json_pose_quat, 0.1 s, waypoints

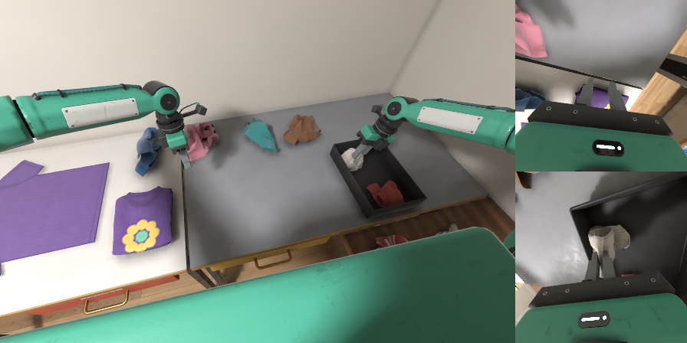R 562 -482 883, 1 32 -95, -4 -95 -32, 7. L 597 110 962, -20 -5 -98, -96 -20 20, 29. Base. Head -12 54. Camera 128 -17 1505, 57 -12 -81, -21 -98 0
{"right": {"position": [0.562, -0.482, 0.883], "rotation": [0.162, -0.987, 0.022, -0.003], "gripper": 0.007}, "left": {"position": [0.597, 0.110, 0.962], "rotation": [0.081, 0.773, -0.627, -0.063], "gripper": 0.029}, "base": [0.000, 0.000, 0.000], "head": [-0.211, 0.942]}

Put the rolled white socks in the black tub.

{"right": {"position": [0.563, -0.498, 0.864], "rotation": [0.239, -0.971, -0.001, -0.001], "gripper": 0.005}, "left": {"position": [0.596, 0.110, 0.962], "rotation": [0.081, 0.773, -0.627, -0.062]}, "head": [-0.215, 0.941]}
